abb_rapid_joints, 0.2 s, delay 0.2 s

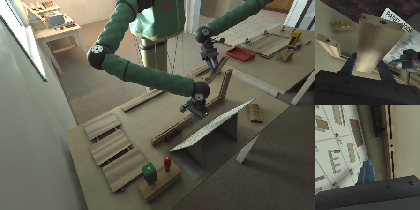R joints 66 52 -83 91 75 -79 -52, 806 -360 121, 0 0 -100, -100 -3 0, 0. L joints 90 19 -107 118 39 -81 -56, 694 -115 285, 67 -8 -74, 16 -96 25, 55. Torso joints 829. Base. Camera 1167 -803 782, -62 37 -69, 57 82 -7
T_ROB_R: MoveAbsJ [66.3,51.9,-82.8,91.3,75.1,-78.7,-51.5], vmax, fine, tool0;
T_ROB_R: g_MoveTo 0.0;
T_ROB_L: MoveAbsJ [90.5,18.9,-106.7,117.6,39.4,-80.8,-56.5], vmax, fine, tool0;
T_ROB_L: g_MoveTo 54.6;
Set_torso [829.0];
Set_base [0.0,0.0,0.0];

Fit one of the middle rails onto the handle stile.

T_ROB_R: MoveAbsJ [66.4,51.9,-82.8,91.4,75.1,-78.7,-51.5], vmax, fine, tool0;
T_ROB_R: g_MoveTo 0.2;
T_ROB_L: MoveAbsJ [88.3,7.3,-115.3,108.4,27.7,-86.3,-58.7], vmax, fine, tool0;
T_ROB_L: g_MoveTo 44.5;
Set_base [0.1,0.0,0.0];
